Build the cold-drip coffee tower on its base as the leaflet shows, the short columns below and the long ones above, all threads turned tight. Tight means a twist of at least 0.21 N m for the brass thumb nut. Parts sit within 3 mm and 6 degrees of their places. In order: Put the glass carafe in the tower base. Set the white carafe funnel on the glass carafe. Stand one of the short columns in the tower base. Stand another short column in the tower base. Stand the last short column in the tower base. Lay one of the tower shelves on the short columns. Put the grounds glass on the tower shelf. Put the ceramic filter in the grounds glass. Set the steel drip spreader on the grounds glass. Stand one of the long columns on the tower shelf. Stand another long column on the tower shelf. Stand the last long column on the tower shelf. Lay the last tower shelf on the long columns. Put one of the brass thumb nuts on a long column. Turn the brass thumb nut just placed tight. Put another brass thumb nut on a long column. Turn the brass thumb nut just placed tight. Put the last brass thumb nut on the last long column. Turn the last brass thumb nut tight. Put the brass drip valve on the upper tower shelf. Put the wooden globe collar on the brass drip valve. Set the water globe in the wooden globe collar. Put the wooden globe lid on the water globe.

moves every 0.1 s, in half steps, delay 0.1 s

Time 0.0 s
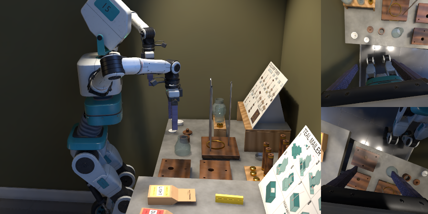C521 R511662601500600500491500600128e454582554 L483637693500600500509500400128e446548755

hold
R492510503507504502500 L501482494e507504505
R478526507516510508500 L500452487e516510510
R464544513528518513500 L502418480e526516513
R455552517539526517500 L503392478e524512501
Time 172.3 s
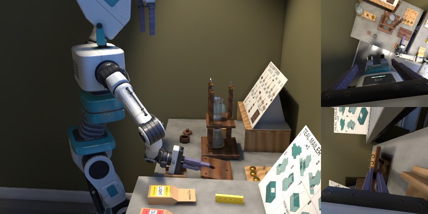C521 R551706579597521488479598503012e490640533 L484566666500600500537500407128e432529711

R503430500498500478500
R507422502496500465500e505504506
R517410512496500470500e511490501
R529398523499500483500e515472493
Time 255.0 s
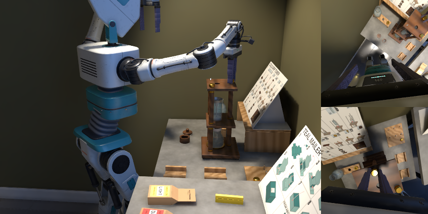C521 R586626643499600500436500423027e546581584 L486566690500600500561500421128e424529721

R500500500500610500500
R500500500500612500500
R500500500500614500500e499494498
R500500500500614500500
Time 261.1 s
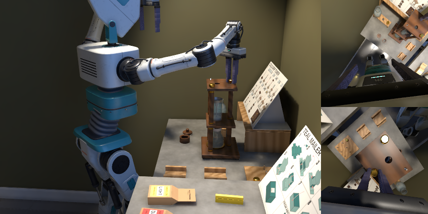C521 R586626643500600500458500591027e545579584 L486566690500600500561500421128e424529721

R503500500500614500500
R503500500500614500500
R502500499500614500500e498490501
R502500499500614500500
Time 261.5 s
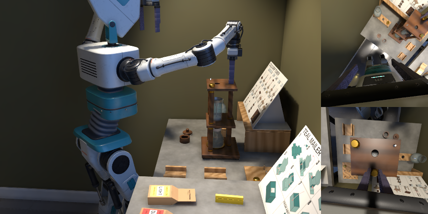C521 R586626643500600500541500591027e544578583 L486566690500600500561500421128e424529721

R503500498500612500500
R503500498500612500500
R503500498500614500500e497492500
R502500499500606500512
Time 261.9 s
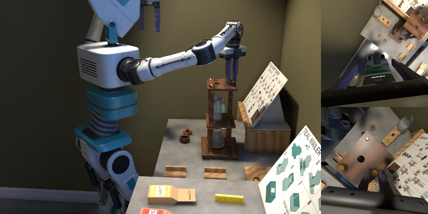C521 R586626643500600500595500530027e544577583 L486566690500600500561500421128e424529721

R500500497500566500500
R500500497500524500500
hold
hold
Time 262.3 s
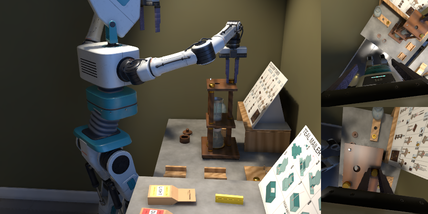C521 R586626643500600500599500489037e544576583 L486566690500600500561500421128e424529720

hold
R500500500500492500500
R501500502500452500500
R500500500500410500500
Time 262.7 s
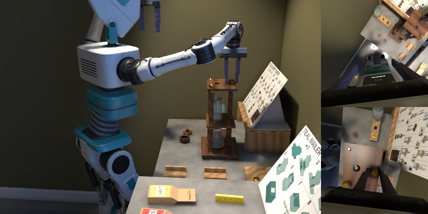C521 R586626643500600500600500496039e544577583 L486566690500600500561500421128e424529720

R500500500500392500500e501500502
R500500500500388500500
R501500502500386500500
R500500500499386498500
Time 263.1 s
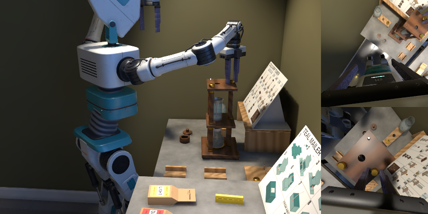C521 R586626643500600500572500570039e544578583 L486566690500600500561500421128e424529721

R500500500499388498500e501500502
R500500500500388500500
R498500501500386500500
R500500500500386500500
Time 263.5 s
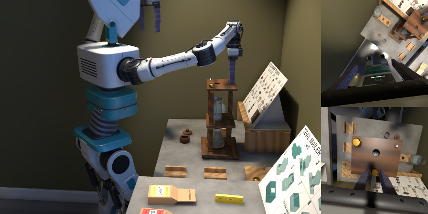C521 R586626643500600500495500600039e545579583 L486566690500600500561500421128e424529721

R500500500500388500500e501502502
R500500500500388500500
R498500501499386498500
R500500500499386498500e500500500
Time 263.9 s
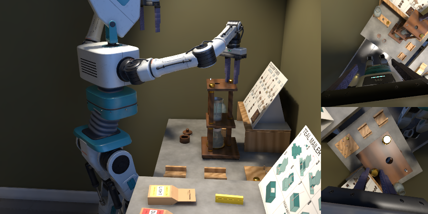C521 R586626643500600501421500562039e545580583 L486566690500600500561500421128e424529721

R500500500500388500500
R500500500500388500500
R499502498500388500500
R500500500500388500500e499500498
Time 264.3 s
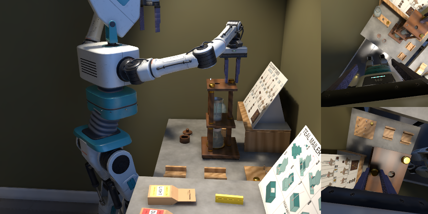C521 R586626643500600500402500481039e546581584 L486566690500600500561500421128e424529721

R500500500499386498500
R500498500500394497477
R500500500500434500500
hold
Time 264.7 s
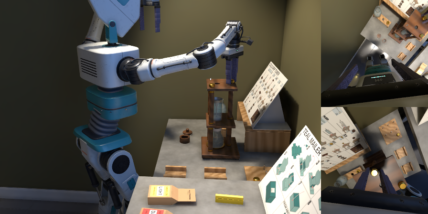C521 R586626643500600500444500417039e546582584 L486566690500600500561500421128e424529721

hold
R500500500500500500500
hold
hold
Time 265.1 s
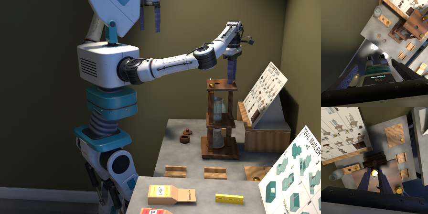C521 R586626643500600500447500415027e546582584 L486566690500600500561500421128e424529721

hold
R499500498500548500500e498494497
R499500498500596500500
R500500500500612500500
R500500500500612500500e497492500
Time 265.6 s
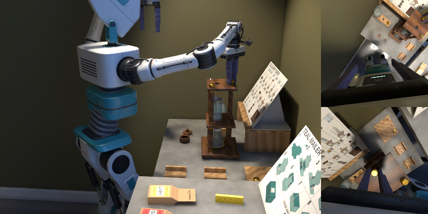C521 R586626643500600500410500456027e546581584 L486566690500600500561500421128e424529721

R500500500500612500500
R500500500500614500500
R500500500500614500500
R500500500500612500500e498496497
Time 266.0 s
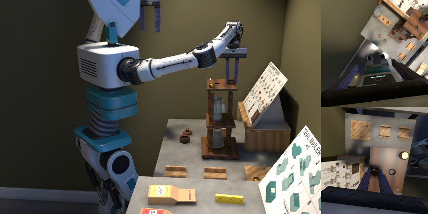C521 R586626643500600500408500539027e545580583 L486566690500600500561500421128e424529720

R500500500500612500500
R502500499500614500500
R502500499500614500500e497492500
R502500499500612500500
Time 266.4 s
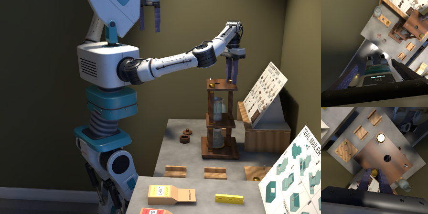C521 R586626643500600500468500595027e545579583 L486566690500600500561500421128e424529721

R502500499500612500500
R502500499500614500500
R502500499500614500500e497492500
R502500499500614500500
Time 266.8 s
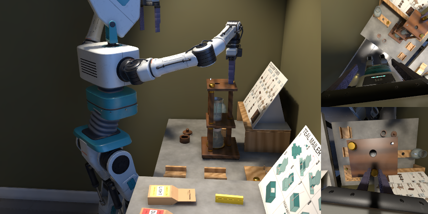C521 R586627643500600500550500586027e545578583 L486566690500600500561500421128e424529720

R502500499500614500500
R502500499500612500500e496490498
R500500497500612500500
R500500497500606500512
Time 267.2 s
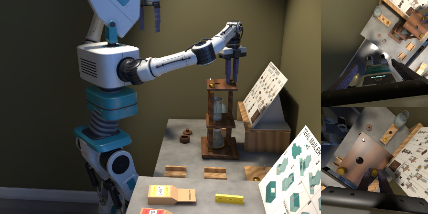C521 R586627643500600500598500519027e544576583 L486566690500600500561500421128e424529720

R500500497500566500500
R500500497500524500500
hold
hold
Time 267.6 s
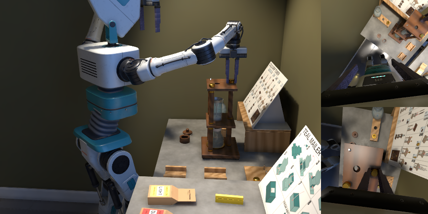C521 R586627643500600500599500489039e544577583 L486566690500600500561500421128e424529720

hold
R501500502500492500500
R501500502500452500500
R500500500500410500500
